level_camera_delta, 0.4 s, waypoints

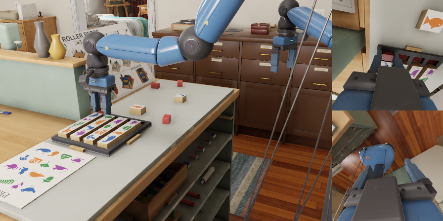R 457 350 1316, 0 100 0, 81 0 59, 94. L -224 409 1039, -1 100 0, 88 1 -48, 33. Base. Camera 456, -1 37 93, 100 3 0

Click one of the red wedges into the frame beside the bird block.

R497500501500500500500 L501502500500500500491 B500500500
